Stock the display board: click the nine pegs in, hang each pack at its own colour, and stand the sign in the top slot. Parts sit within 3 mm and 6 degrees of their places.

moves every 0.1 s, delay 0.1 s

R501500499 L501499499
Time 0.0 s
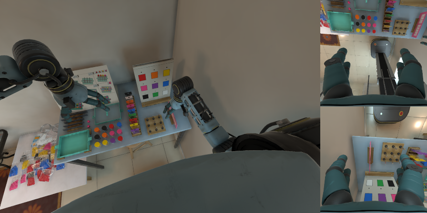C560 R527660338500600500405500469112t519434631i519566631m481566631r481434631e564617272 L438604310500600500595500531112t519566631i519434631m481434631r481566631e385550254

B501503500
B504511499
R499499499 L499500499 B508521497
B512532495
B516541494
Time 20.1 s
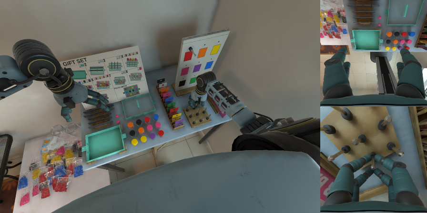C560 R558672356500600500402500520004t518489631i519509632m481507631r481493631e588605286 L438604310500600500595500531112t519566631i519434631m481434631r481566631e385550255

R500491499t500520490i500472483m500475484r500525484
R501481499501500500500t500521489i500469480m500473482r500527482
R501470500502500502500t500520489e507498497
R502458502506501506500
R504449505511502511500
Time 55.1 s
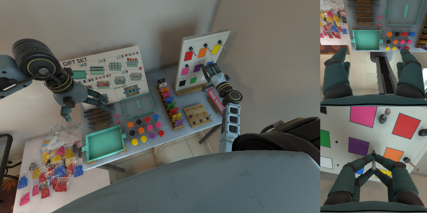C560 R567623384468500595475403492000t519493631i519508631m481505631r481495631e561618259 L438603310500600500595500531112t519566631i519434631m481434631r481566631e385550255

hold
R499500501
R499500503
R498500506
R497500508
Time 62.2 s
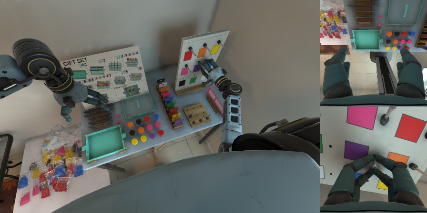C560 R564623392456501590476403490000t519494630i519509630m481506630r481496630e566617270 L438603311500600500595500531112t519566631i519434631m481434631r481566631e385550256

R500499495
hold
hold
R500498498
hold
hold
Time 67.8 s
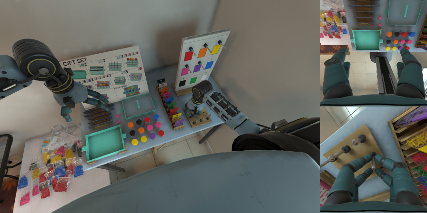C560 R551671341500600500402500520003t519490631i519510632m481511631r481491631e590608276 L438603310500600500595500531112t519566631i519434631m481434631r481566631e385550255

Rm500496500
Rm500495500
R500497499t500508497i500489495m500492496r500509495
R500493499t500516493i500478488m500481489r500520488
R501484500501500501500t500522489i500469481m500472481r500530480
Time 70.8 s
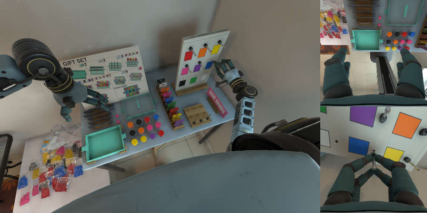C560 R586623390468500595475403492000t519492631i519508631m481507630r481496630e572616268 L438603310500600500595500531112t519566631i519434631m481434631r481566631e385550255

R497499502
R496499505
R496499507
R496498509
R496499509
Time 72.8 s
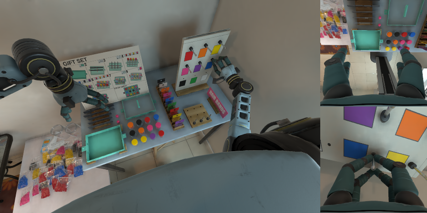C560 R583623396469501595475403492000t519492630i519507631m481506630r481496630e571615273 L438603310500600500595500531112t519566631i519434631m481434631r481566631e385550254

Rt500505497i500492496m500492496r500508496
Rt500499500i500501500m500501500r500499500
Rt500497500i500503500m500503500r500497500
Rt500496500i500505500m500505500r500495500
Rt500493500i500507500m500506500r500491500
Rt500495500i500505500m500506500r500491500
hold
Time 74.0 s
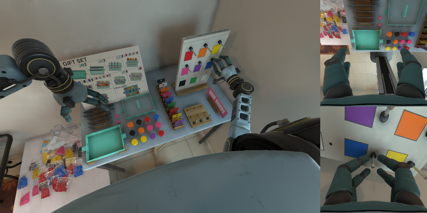C560 R584622395469501595475403492016t519484630i519516631m481516630r481484631e571616272 L438603310500600500595500531112t519566631i519434631m481434631r481566631e385550254

R508502465493493494500
R507506461488489489500
R502511460482484483500
R498514460478481478500
R495518461476479475500
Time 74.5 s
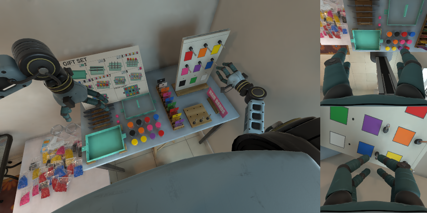C560 R586625381459517590464407501016t519484630i519516631m481516630r481484631e581614260 L438603310500600500595500531112t519566631i519434631m481434631r481566631e385550255

R493521461475479473500
R491523460474480472500
R489524459473482471500
R488526458473484471500
R488528458473486470500
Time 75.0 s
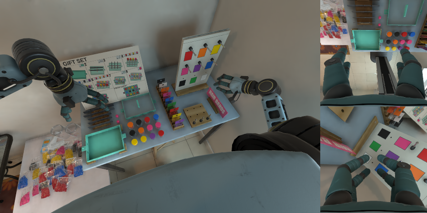C560 R583634365452560564432428516016t519484630i519516631m481516630r481484631e600603254 L438603310500600500595500531112t519566631i519434631m481434631r481566631e385550255

R488531458472488470500e522479517
R488533458471490470500
R489533462473492472500
R491531466475494475500
R495525476481496481500
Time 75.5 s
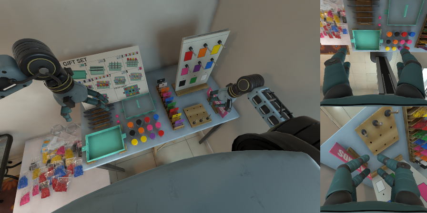C560 R577650344482596519405478521016t519484630i519516631m481516630r481484631e609595260 L438603310500600500595500531112t519566631i519434631m481434631r481566631e385550255

R498517485487498487500
R499509492493499493500
hold
hold
hold
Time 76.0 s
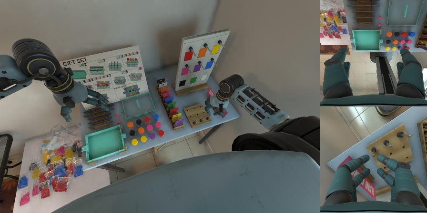C560 R576658337500600500402500520016t519484630i519516631m481516630r481484631e609594269 L438603310500600500595500531112t519566631i519434631m481434631r481566631e385550255

R500502500
R500506500
R500514500
R500520500
R500525500
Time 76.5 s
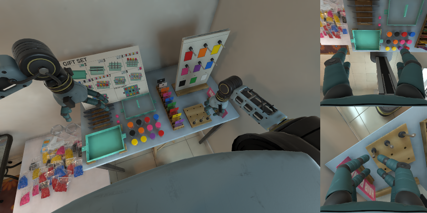C560 R576660338500600500402500520016t519484630i519516631m481516630r481484631e609594269 L438603310500600500595500531112t519566631i519434631m481434631r481566631e385550255

R499525500
R500521499
R499515499t500503500i500495500m500496500r500504500
R500509499
Rt500503501i500495500m500496501r500504501
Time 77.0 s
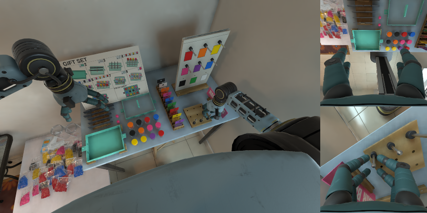C560 R576670338500600500402500520014t519484630i519515631m481515630r481485631e606597269 L438603310500600500595500531112t519566631i519434631m481434631r481566631e385550255

Rt500503501i500495500m500496501r500504501
R500500499t500504500i500495500m500496500r500505500
Rt500505500i500495500m500495500r500506500
Rt500505500i500499500m500495500r500506500
Rt500501500i500498499m500499500r500501500
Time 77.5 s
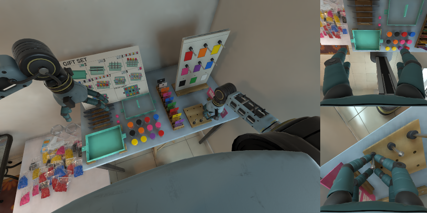C560 R576671338500600500402500520003t519490631i519509632m481509631r481492631e606598270 L438603310500600500595500531112t519566631i519434631m481434631r481566631e385550255

R500499499t500508496i500486493m500489494r500511494
R500497499t500515491i500474485m500478486r500522486
R500492499t500520488i500468479m500472481r500528480
R500481499i500470480r500527481
R501471501502499501500t500518490i500469480
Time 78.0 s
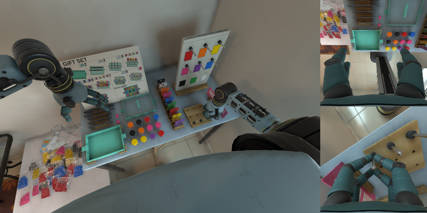C560 R576670338500600500402500520000t519492630i519508631m481505630r481495630e606597269 L438603310500600500595500531112t519566631i519434631m481434631r481566631e385550255

R501464506507496505500
R502463512512493509500e512488486
R504468521519489514500e509492479
R506475530524487518500
R509482536527488522500
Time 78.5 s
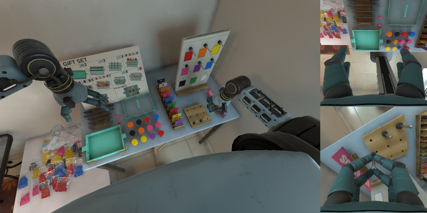C560 R577656344487598516401486509000t519492630i519507631m481505630r481496630e611593265 L438603310500600500595500531112t519566631i519434631m481434631r481566631e385550255

R511486540528491525500
R513489542529496526500
R514491543529501527500
R514493542529507527500
R512495541528512527500
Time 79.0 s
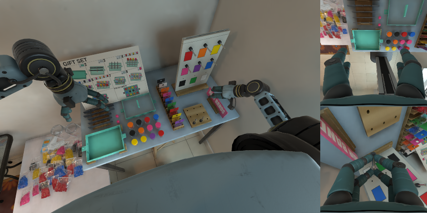C560 R581649363452572550414451487000t519492630i519507631m481505630r481496630e607597259 L438603310500600500595500531112t519566631i519434631m481434631r481566631e385550255

R510497538527516525500
R508498536526519524500
R505500534526522522500
R502501532525524520500
R498502529522522516500
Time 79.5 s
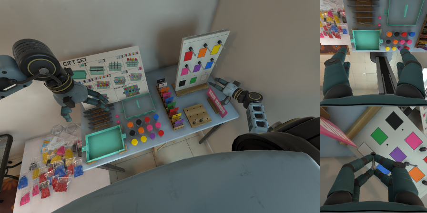C560 R586647380450526583432429481000t519492630i519507631m481505630r481496630e588611265 L438603310500600500595500531112t519566631i519434631m481434631r481566631e385550255

R495502525518519512500
R493502519512513508500
R493501513507507505500
R496500507
hold
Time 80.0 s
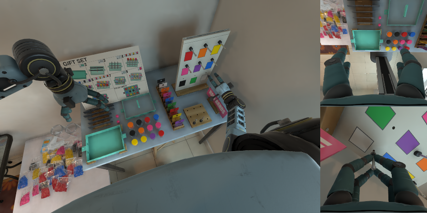C560 R585647389468500595439424479000t519492630i519507631m481505630r481496630e572615275 L438603310500600500595500531112t519566631i519434631m481434631r481566631e385550254

R499499500500501500500
hold
hold
R498499501
R498499503
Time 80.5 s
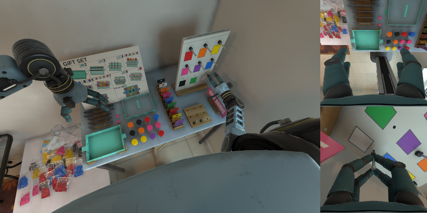C560 R585647390469500595439424480000t519492630i519507631m481505630r481496630e571615276 L438603310500600500595500531112t519566631i519434631m481434631r481566631e385550255

R497499505
R496499507
R495498509
R495498510
R496499511
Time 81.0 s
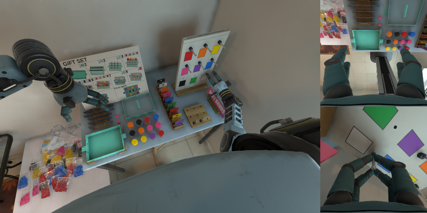C560 R583647393469500595439423480000t519492630i519507631m481505630r481496630e570614278 L438603310500600500595500531112t519566631i519434631m481434631r481566631e385550255

R496499512
R494499514
R493499516
R493500516
hold
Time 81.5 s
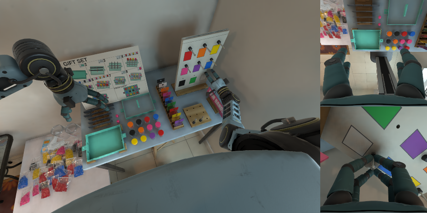C560 R582647398468500595439423480000t519492630i519507630m481505630r481496630e570613285 L438603311500600500595500531112t519566631i519434631m481434631r481566631e385550256

R497499507
R499499502
R500499498
R501499496
R500499496
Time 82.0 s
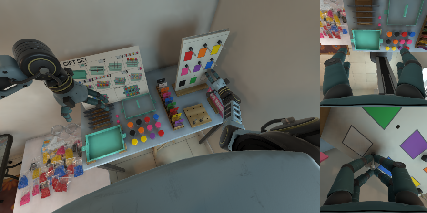C560 R582647397468501595439424480000t519491630i519507630m481505630r481496630e570613283 L438603311500600500595500531112t519566631i519434631m481434631r481566631e385550255

hold
hold
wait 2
Rt500515493i500477487m500479488r500521487
Rt500505498i500492497m500492497r500508497
R501499497t500499500i500501500m500501500r500499500
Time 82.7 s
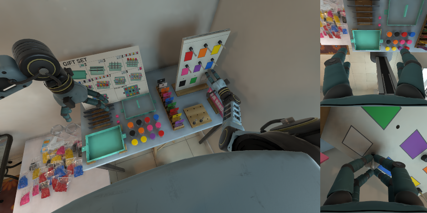C560 R582647396469500595439424480000t519491630i519507631m481506630r481495630e570613281 L438603310500600500595500531112t519566631i519434631m481434631r481566631e385550254

Rt500497500i500503500m500503500r500497500
Rt500495499i500504499m500505499r500495499
Rt500494500i500507499m500507500r500492500
Rt500497501i500506500
Rm500505501r500495501
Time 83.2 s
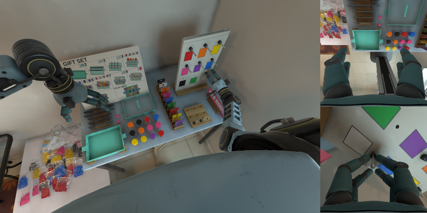C560 R582647396469500595439424480012t519484630i519513630m481512630r481488630e570613281 L438603310500600500595500531112t519566631i519434631m481434631r481566631e385550255

R500499499r500497501
R501499496
R502499491
R505499482499499499500t499500500r500499500
R508499473497497498500
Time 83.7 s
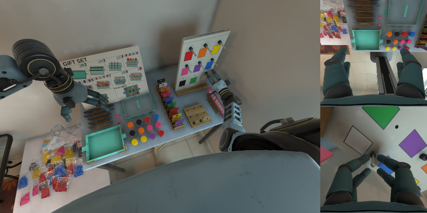C560 R583647394469500595439424480015t519484631i519515631m481515631r481485631e570614280 L438603310500600500595500531112t519566631i519434631m481434631r481566631e385550254

R509497466493492495500
R507496462487486492500e535498461
R502495461481481487500e550489462
R496495461477477483500e559480467
R489496460475477479500
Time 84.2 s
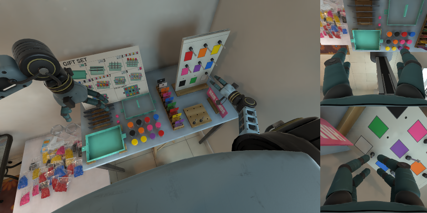C560 R585646379454521586433428482015t518484631i519515631m481515631r481484631e580614265 L438603310500600500595500531112t519566631i519434631m481434631r481566631e385550255

R484498458473478477500
R480500456472481474500
R478502454472485473500
R476504452471491472500
R475506452471496471500e527471508
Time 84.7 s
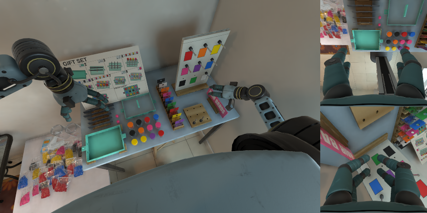C560 R578647362449565557417446486015t518484631i519515631m481515631r481484631e604600255 L438603310500600500595500531112t519566631i519434631m481434631r481566631e385550255

R475509452470502471500
R477512455470508473500
R480515459471512475500
R484517465474513479500
R490515475479511484500
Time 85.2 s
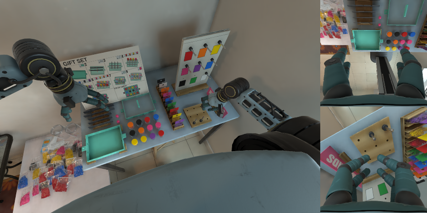C560 R567654340487598516402485510015t518484631i519516631m481516631r481484631e612592262 L438603310500600500595500531112t519566631i519434631m481434631r481566631e385550255

R494511484485508489500
R497506492
hold
hold
hold
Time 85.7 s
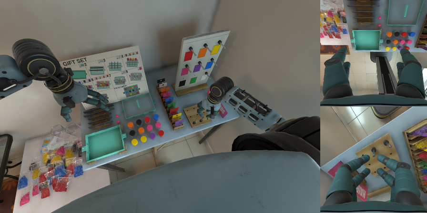C560 R565658334500600500402500520015t518484631i519516631m481516631r481484631e608595270 L438603310500600500595500531112t519566631i519434631m481434631r481566631e385550255

hold
R500503500
R500507500
R500514500
R500520500
R500524500
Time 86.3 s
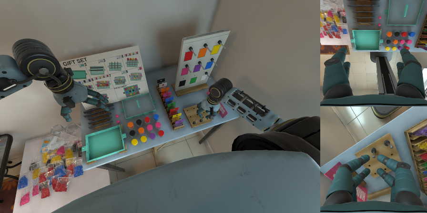C560 R566661334500600500402500520015t518484631i519516631m481516631r481484631e607595271 L438603310500600500595500531112t519566631i519434631m481434631r481566631e385550255

R500526500
R500522499
R500516499t500505500i500496500m500495500r500505500
R500509499
Rt500505500i500496500m500495500r500505500
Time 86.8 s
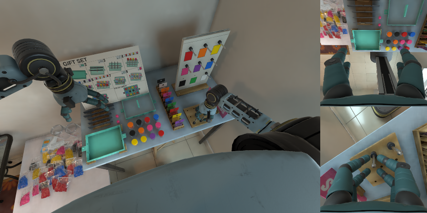C560 R566671334500600500402500520011t518487631i519514631m481514631r481486631e605598271 L438603310500600500595500531112t519566631i519434631m481434631r481566631e385550255

Rt500505500i500496500m500495500r500506500
R500500499t500505500i500496500m500495500r500505500
Rt500506500i500496500m500495500r500506500
Rt500502499i500499499m500499499r500502499
Rt500509495i500487494m500489494r500512494
Rt500516490i500476486m500478486r500522486
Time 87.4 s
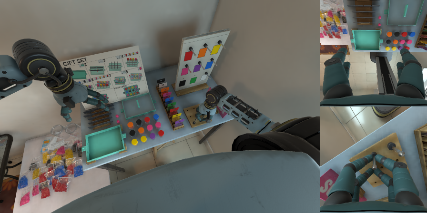C560 R566671334500600500402500520003t518492632i519511632m481507631r481493632e604599271 L438603310500600500595500531112t519566631i519434631m481434631r481566631e385550255

R500496499t500520488i500469481m500472482r500528481
R500491499i500470481
R500480500501500501500
R500470502502499502500m500474483e508493497
R501463508507498507500
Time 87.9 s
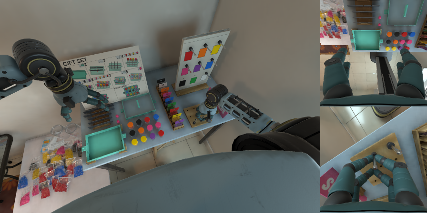C560 R566670334500600500402500520000t518494630i519509631m481505629r481495630e605598270 L438603310500600500595500531112t519566631i519434631m481434631r481566631e385550255

R501463514512496513500
R502469525518494521500
R502477533522494527500
R504484539524497530500e495508476
R506488542524501532500e486517481
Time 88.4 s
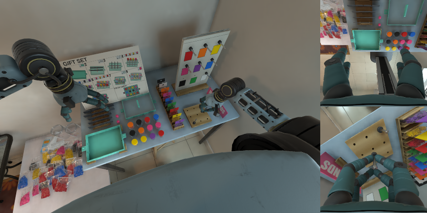C560 R565655343477596518404474511000t518494630i519509630m481505629r481495630e611593264 L438603310500600500595500531112t519566631i519434631m481434631r481566631e385550255

R507491542523506533500
R507494541522511533500
R506496538521516532500
R505498535520520530500
R504499532520524529500t501518490
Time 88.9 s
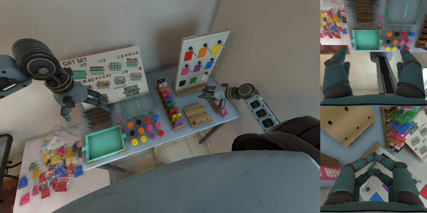C560 R567650362441563550428430502000t518494630i519509630m481505629r481495630e601603258 L438603310500600500595500531112t519566631i519434631m481434631r481566631e385550255

R502500530519526527500
R500501529519528525500
R498501527519529523500
R495502525517527519500
R493503522514522515500
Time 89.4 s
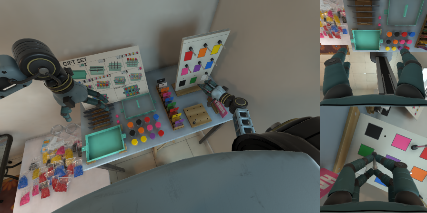C560 R569648376450519584462408499000t519494630i519509630m481505629r481495630e578615259 L438603310500600500595500531112t519566631i519434631m481434631r481566631e385550255

R492502517510515510500
R493501512506509506500
hold
R498500502
hold
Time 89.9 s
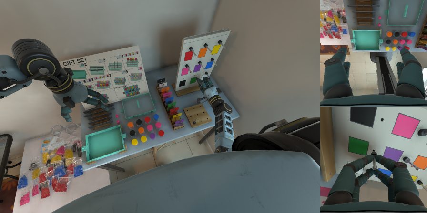C560 R567649384468500595475404492000t519494630i519509630m481505629r481495630e562618265 L438603310500600500595500531112t519566631i519434631m481434631r481566631e385550254

hold
hold
R499499501
R499499503
R498500506
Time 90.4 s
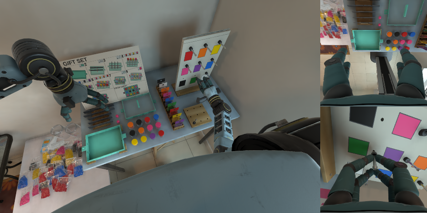C560 R567649384468500595475403492000t519494630i519509630m481505629r481495630e561618266 L438603310500600500595500531112t519566631i519434631m481434631r481566631e385550255

R498500508t499517490i501470480
R497500509
R496500510
R496500511
R495499512
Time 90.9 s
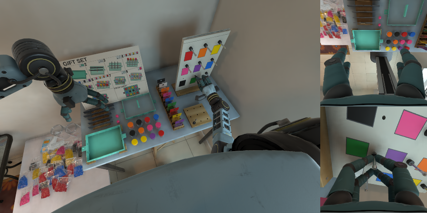C560 R566649389468500595475403492000t518494630i519509630m481505629r481495630e561617270 L438603310500600500595500531112t519566631i519434631m481434631r481566631e385550255

R495499514
R494499516
R494500516
Rt501519490i500472483
R498499507
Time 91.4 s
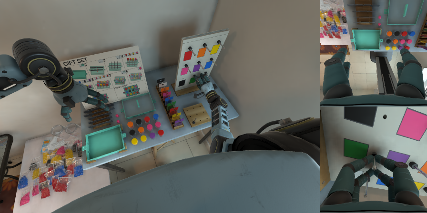C560 R564649393467500595475403492000t518494629i519509629m481505629r481495630e561617276 L438603311500600500595500531112t519566631i519434631m481434631r481566631e385550256

R501499501
R502499498
R502499495
hold
hold
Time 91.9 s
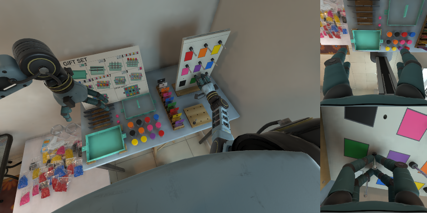C560 R565649391468500595475404492000t519494630i519509630m481505629r481495630e561617272 L438603310500600500595500531112t519566631i519434631m481434631r481566631e385550255

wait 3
R500499498
hold
hold
R501499498
Rt500516491i500475486m500477486r500523485
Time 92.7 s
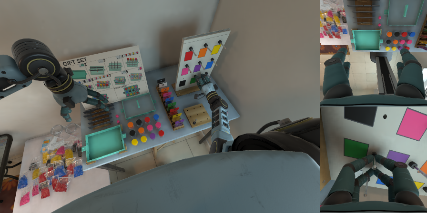C560 R565649390468500595475404492000t519494630i519509630m481505629r481495630e560617272 L438603310500600500595500531112t519566631i519434631m481434631r481566631e385550254

Rt500507497i500489495m500490495r500510495
Rt500499500i500501500m500501500r500499500
Rt500497500i500503500m500504500r500496500
Rt500496500i500504500m500506500r500494500
Rt500493500i500507500m500508500r500492500
Ri500505501m500507501r500493501
Ri500502501r500495501
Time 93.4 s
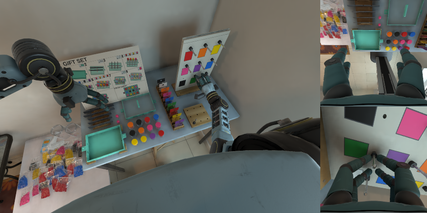C560 R565649390468500595475403492010t519488630i519514630m481511630r481489630e560617272 L438603310500600500595500531112t519566631i519434631m481434631r481566631e385550255

hold
R501499497i500499500
R502499493
R505499485t500500501
R507499478499499499500
R509499472496494496500
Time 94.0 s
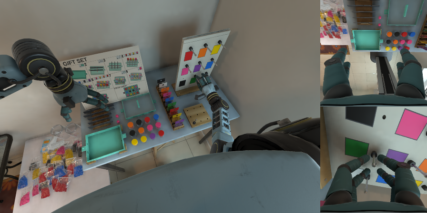C560 R566649388468500595475403492015t519484631i519516631m481516631r481484631e561617270 L438603310500600500595500531112t519566631i519434631m481434631r481566631e385550254

R509498468493489493500
R506497468489483488500
R501497469486478484500
R497498470483474481500
R493499469482473478500
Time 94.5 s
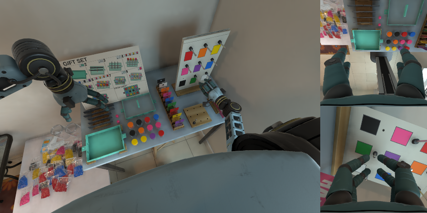C560 R568649376453517587464407498015t519484631i519516631m481516631r481484631e573616258 L438603310500600500595500531112t519566631i519434631m481434631r481566631e385550255

R491499468482474475500
R489499466482475474500
R488499464481478472500
R486500461481481470500
R485502459480485469500
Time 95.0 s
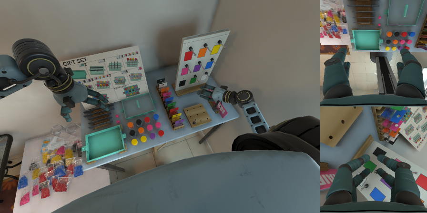C560 R564649363439553559436424503015t519484631i519516631m481516631r481484631e597606254 L438603310500600500595500531112t519566631i519434631m481434631r481566631e385550255

R484504457480489468500
R485506456478495467500
R486507457477499468500
R488509460477503470500
R491511465478506473500
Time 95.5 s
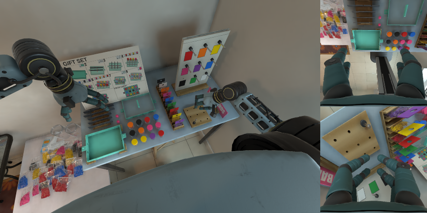C560 R557653342470593523406467509015t519484631i519516631m481516631r481484631e608596261 L438603310500600500595500531112t519566631i519434631m481434631r481566631e385550255

R494511474483506479500
R496509483488504486500
R498505491493502492500
hold
R500500498
